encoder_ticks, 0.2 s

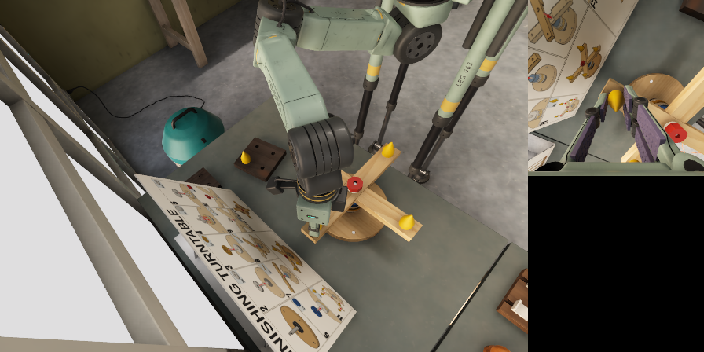R joints 31 109 -85 90 -71 95 119, 740 148 122, 0 0 -100, -85 -52 0, 24. Torso joints 568. Base. Camera 914 292 661, -27 -47 -84, -73 67 -14
2404,3291,1079,3072,1244,3126,3399,24,568,0,0,2048

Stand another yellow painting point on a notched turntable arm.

2404,3291,1079,3072,1243,3125,3399,17,567,0,0,2048
